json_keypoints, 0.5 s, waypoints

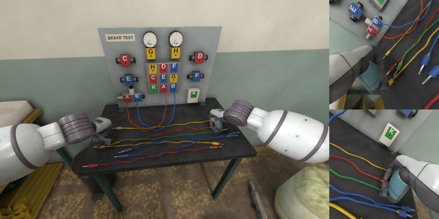R 777 -304 2, 5 0 -100, 100 -3 5, 0, tips 24 42 133, 27 69 135, 9 54 86. L 698 284 34, 10 27 -96, -99 15 -6, 10, tips 24 -36 133, 26 -80 135, 8 -54 93. Base. Head -3 38. Camera 255 -3 556, 79 -3 -62, -4 -100 0
{"right": {"points": [771.1, -303.5, 122.3, 767.0, -303.5, 1.9, 786.9, -304.1, 2.9], "thumb": [23.7, 42.1, 132.9], "index": [27.3, 69.0, 135.1], "middle": [8.8, 54.2, 86.0]}, "left": {"points": [686.3, 252.2, 149.5, 683.2, 286.5, 33.5, 713.0, 281.8, 35.3], "thumb": [24.2, -36.3, 132.9], "index": [26.1, -79.7, 135.2], "middle": [8.3, -54.2, 92.8]}, "base": [0.0, 0.0, 0.000], "head": [-0.044, 0.665]}

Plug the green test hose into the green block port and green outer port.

{"right": {"points": [780.3, -355.0, 128.3, 776.2, -355.4, 7.9, 796.1, -353.9, 8.9], "thumb": [25.7, 55.1, 127.9], "index": [29.3, 58.6, 129.5], "middle": [8.8, 54.3, 79.5]}, "left": {"points": [686.0, 251.9, 149.6, 683.1, 286.3, 33.7, 712.9, 281.6, 35.5], "thumb": [24.3, -36.4, 132.9], "index": [26.3, -80.1, 134.9], "middle": [8.8, -53.7, 92.6]}, "base": [-0.1, 0.0, 0.000]}
